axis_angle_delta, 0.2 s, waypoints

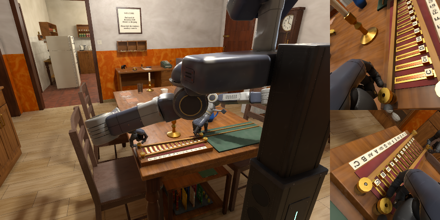R 470 -69 809, 0 0 -100, -27 96 0, 20, tips 17 23 106, 17 71 108, 6 44 72, -10 41 64, -21 39 57. L 494 308 809, -1 1 -100, -41 91 1, 20, tips 17 -23 106, 17 -71 107, 7 -43 72, -10 -41 62, -21 -39 57. Base. Camera -413 464 1375, 88 -30 -36, -33 -94 -1

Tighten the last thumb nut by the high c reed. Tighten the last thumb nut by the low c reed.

right position: -0.1 0.2 0.0; rotation: 0.00 0.00 1.00 20.0; gripper: 2.0; thumb: 0.0 0.0 0.0; index: 0.0 0.0 0.1; middle: 0.0 0.0 0.1; ring: 0.0 -0.1 0.2; little: 0.1 0.1 0.2
left position: 0.0 0.1 0.0; rotation: -0.02 -0.01 1.00 20.5; gripper: 2.0; thumb: 0.0 0.0 0.0; index: 0.0 0.0 0.0; middle: 0.0 0.0 0.2; ring: 0.0 0.1 0.3; little: 0.1 0.0 0.2
base: 0.0 0.0 0.0
